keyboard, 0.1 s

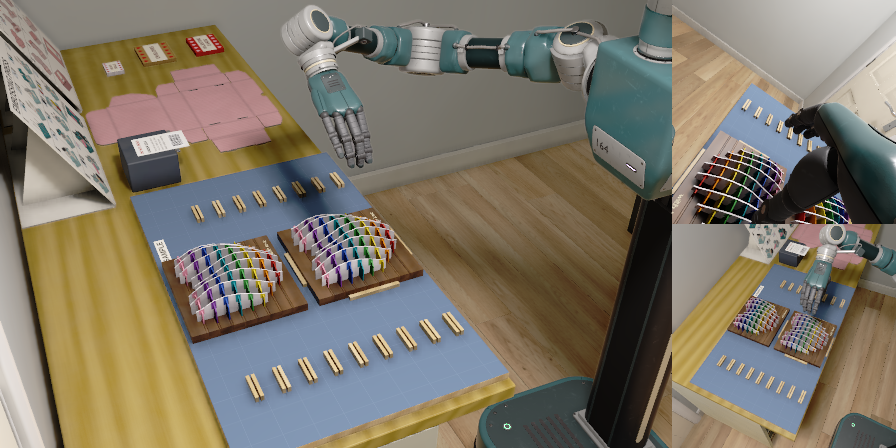R 23 713 1209, 12 98 -15, 39 -19 -90, 96, tips 15 -12 123, 21 106 124, 4 106 125, -13 107 122, -28 105 102. Camera 947, 0 59 81, 100 1 0

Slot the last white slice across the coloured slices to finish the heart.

esc
